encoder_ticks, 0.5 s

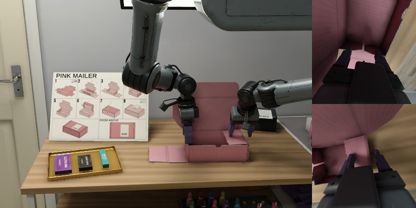R joints 8 20 -52 87 7 -61 51, 443 -96 89, 44 -2 -90, -5 -100 -1, 63. L joints 19 9 -28 66 -58 -66 -11, 445 108 78, 0 -7 -100, -100 3 0, 71. Torso joints 742. Base. Camera -871 299 655, 95 -5 -32, -5 -100 0
2139,2273,1454,3040,2129,1352,2628,63,2261,2150,1734,2797,1386,1292,1923,71,742,0,0,2048

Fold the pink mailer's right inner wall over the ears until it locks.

2135,2279,1400,2936,2201,1569,2666,45,2256,2153,1726,2796,1396,1300,1919,72,740,0,0,2048
